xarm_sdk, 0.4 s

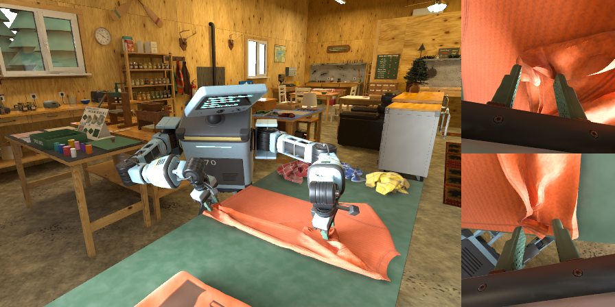R 392 31 841, -41 23 -88, 77 -43 -47, 37. L 539 469 842, -44 24 -87, 75 -44 -50, 44. Base. Camera 1402 252 1374, -95 -13 -29, -14 99 -2
right.set_servo_cartesian([392.0, 31.1, 841.3, -151.9, -0.1, 60.4])
right.set_gripper_position(286)
left.set_servo_cartesian([539.3, 468.6, 842.4, -150.1, 0.5, 60.0])
left.set_gripper_position(342)
base.move(0.0, 0.0, 0.0)

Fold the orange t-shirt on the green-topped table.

right.set_servo_cartesian([386.9, 34.2, 841.6, -152.1, -0.1, 60.4])
right.set_gripper_position(177)
left.set_servo_cartesian([533.0, 472.9, 845.0, -150.1, 0.3, 59.9])
left.set_gripper_position(222)
base.move(-0.1, 0.1, 0.0)
